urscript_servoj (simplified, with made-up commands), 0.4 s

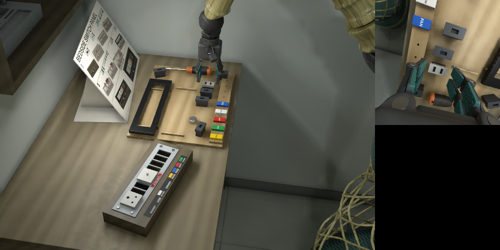R joints 145 22 -47 117 29 -27 46, 447 -670 857, 1 0 -100, 86 -52 1, 58. Torso joints 584. Base. Camera 1052 650 1868, -28 -70 -65, -93 36 0
servoj([2.5242, 0.3804, -0.8117, 2.0400, 0.5099, -0.4658, 0.7949])
rq_move(123)
set_torso([0.584])
set_base([0.000, 0.000, 0.0000])

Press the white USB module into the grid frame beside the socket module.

servoj([2.5043, 0.4033, -0.7918, 2.0364, 0.5165, -0.4376, 0.7907])
set_base([0.000, 0.000, 0.0004])
